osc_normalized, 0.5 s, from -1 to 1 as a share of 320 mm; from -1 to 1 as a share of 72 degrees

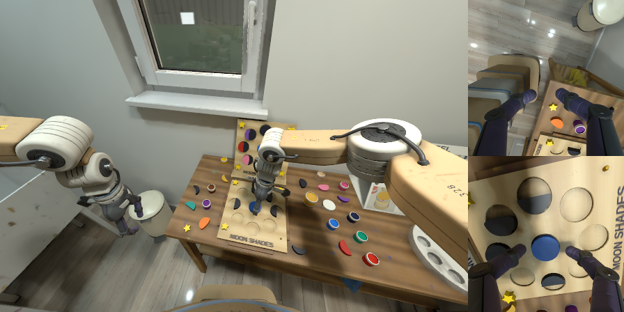R 421 -95 55, 1 2 -100, -91 41 0, 56, tips 0 -37 146, 0 36 147. L 309 302 146, 0 0 -100, 99 13 0, 27, tips 0 22 146, 0 -21 147. Base. Camera 101 4 622, 72 0 -69, 1 -100 0

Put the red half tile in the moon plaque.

[-0.170, -0.365, 0.049, 0.148, -0.050, 0.164, 0.10, 0.000, 0.000, 0.000, 0.000, 0.000, 0.000, -0.001, -0.004, 0.002, 0.000, 0.000, 0.000, 0.57, 0.000, 0.000, 0.000, 0.000, 0.000, 0.000, 0.000, 0.000, 0.000]
